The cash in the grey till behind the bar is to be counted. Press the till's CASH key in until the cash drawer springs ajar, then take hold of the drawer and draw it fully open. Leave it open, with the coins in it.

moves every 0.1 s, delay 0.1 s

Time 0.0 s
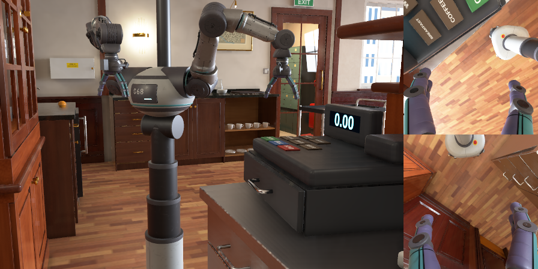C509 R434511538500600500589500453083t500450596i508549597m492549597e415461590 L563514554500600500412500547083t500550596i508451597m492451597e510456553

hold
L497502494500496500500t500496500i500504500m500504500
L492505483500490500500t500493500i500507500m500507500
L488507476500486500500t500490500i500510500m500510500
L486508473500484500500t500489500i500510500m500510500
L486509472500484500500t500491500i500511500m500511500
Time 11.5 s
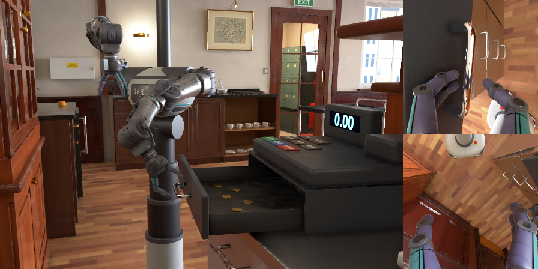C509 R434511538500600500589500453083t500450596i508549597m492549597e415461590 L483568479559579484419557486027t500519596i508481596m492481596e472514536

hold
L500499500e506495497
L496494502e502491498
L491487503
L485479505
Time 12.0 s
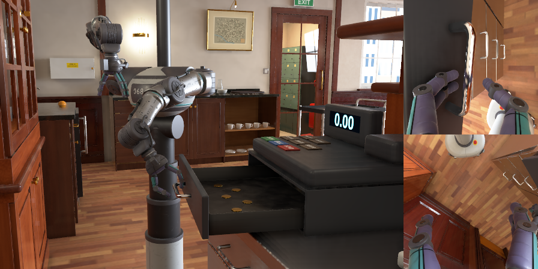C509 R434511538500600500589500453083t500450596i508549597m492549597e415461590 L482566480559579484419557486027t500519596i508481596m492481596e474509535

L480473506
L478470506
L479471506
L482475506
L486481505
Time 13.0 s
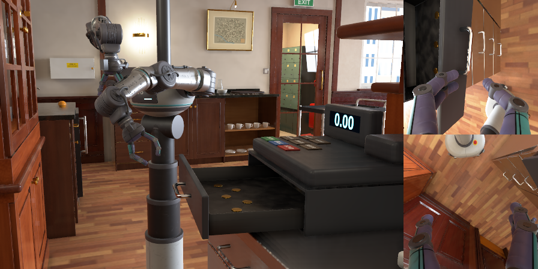C509 R434511538500600500589500454083t500450596i508549597m492549597e415461590 L468548484559579484419557486027t500519596i508481596m492481596e468500538

hold
hold
hold
hold
hold
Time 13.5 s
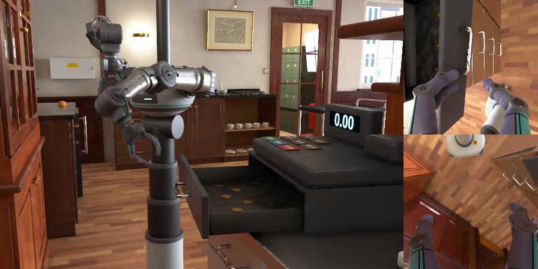C509 R434511538500600500589500453083t500450596i508549597m492549597e415461590 L468548484559579484419557486027t500519596i508481596m492481596e468500538

hold
hold
hold
hold
hold
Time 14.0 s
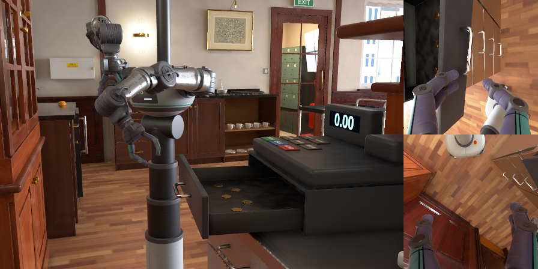C509 R434511538500600500589500453083t500450596i508549597m492549597e415461590 L468548484559579484419557486027t500519596i508481596m492481596e468500538

done
